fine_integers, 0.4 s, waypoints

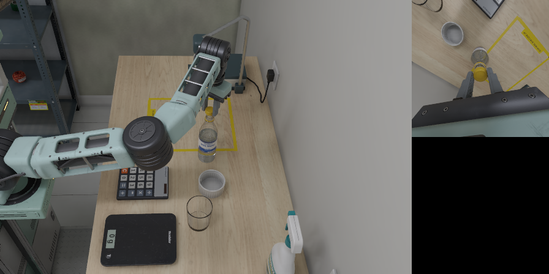R 768 139 240, 0 0 -100, -79 61 0, 30. Camera 660 -760 1107, 7 67 -74, 100 -6 5
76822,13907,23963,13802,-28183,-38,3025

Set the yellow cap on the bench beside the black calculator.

76842,13981,26005,13806,-28175,-48,2
